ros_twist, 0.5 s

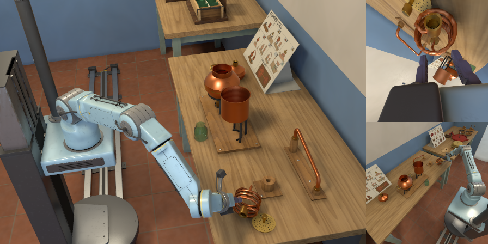R 603 -450 94, 72 41 -56, -69 37 -62, 44. Base. Camera 335 -1336 1176, 9 78 -62, 99 -15 -6

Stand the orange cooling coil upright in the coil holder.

twist: {linear: {x: 0.027, y: -0.015, z: -0.043}, angular: {x: 0.01, y: -0.01, z: 0.00}}
gripper: {position: 0.044}
cmd_vel: {linear: {x: 0.000, y: 0.000}, angular: {z: 0.000}}
